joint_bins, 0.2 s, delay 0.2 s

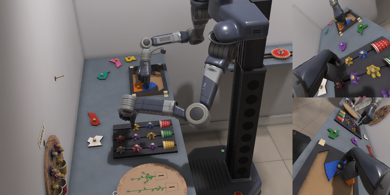R joints 84 38 -93 90 73 -77 -74, 385 -227 810, 0 0 -100, 21 98 0, 13, tips 15 26 124, 15 64 126, 7 44 66, -10 42 59, -22 41 53. L joints 50 54 -81 74 87 -71 -68, 493 167 859, 0 0 -100, -12 99 0, 13, tips 15 -27 124, 15 -67 125, 6 -44 74, -10 -40 66, -21 -39 60. Torso joints 625. Base. Camera 457 1503 1992, -3 -80 -59, -99 8 -6

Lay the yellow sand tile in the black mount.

128 133 132 137 131 123 137 58 128 123 128 128 132 128 128 129 130 128 128 129 128 128 129 128 128 128 128 128 128 128 33 128 128 128 128 128 128 128 128 128 128 128 128 128 128 128 128 128 128 128
